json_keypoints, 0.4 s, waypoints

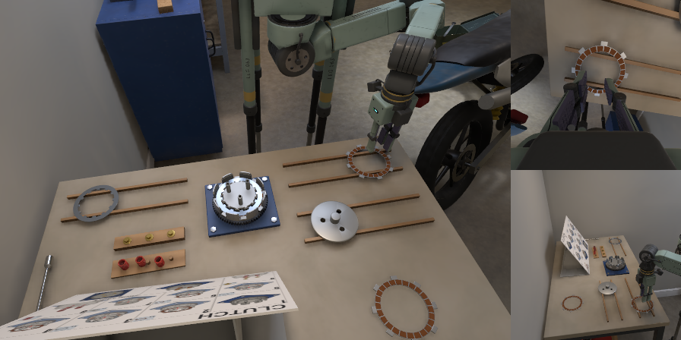R 479 225 79, -1 1 -100, 41 -91 -1, 30. Base. Camera 1059 -29 661, -63 -7 -77, -7 100 -4
{"arm": {"points": [479.8, 224.2, 198.6, 469.0, 247.9, 78.8, 489.2, 202.7, 78.3]}, "base": [0.0, 0.0, 0.000]}

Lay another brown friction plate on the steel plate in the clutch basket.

{"arm": {"points": [466.0, 266.7, 180.6, 458.4, 290.2, 60.6, 473.5, 243.1, 60.6]}, "base": [-0.2, 0.1, 0.000]}
